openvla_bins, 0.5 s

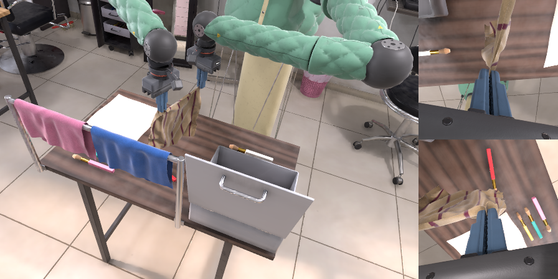R -149 -102 958, -9 71 69, -63 50 -59, 2. L -28 -196 1071, -10 72 69, -77 -49 40, 2. Camera 1653, 10 -72 -69

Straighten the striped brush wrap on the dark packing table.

114 123 132 125 158 158 8 136 141 118 124 159 157 8
